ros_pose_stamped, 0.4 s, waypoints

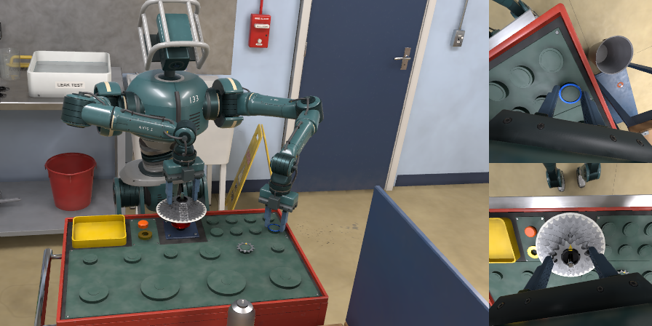R 440 -63 1074, 0 0 -100, -7 100 0, 69. L 516 217 983, 1 -1 -100, 75 66 1, 41. Base. Camera 1816 -495 1898, -82 37 -43, 37 92 9
right_pose: {position: {x: 0.4398, y: -0.0634, z: 1.0736}, orientation: {x: 0.036, y: -0.999, z: 0.002, w: 0.000}}
right_gripper: {position: 0.0687}
left_pose: {position: {x: 0.5161, y: 0.2173, z: 0.9830}, orientation: {x: 0.412, y: 0.911, z: 0.000, w: 0.007}}
left_gripper: {position: 0.0408}
base: {forward: 0.0000, left: 0.0000, turn_left: 0.000}

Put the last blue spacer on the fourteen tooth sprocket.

right_pose: {position: {x: 0.4426, y: -0.0699, z: 1.0986}, orientation: {x: 0.211, y: -0.978, z: 0.002, w: 0.000}}
left_pose: {position: {x: 0.5161, y: 0.2173, z: 1.0330}, orientation: {x: 0.411, y: 0.912, z: 0.003, w: 0.003}}
left_gripper: {position: 0.0318}
base: {forward: 0.0002, left: -0.0004, turn_left: -0.001}
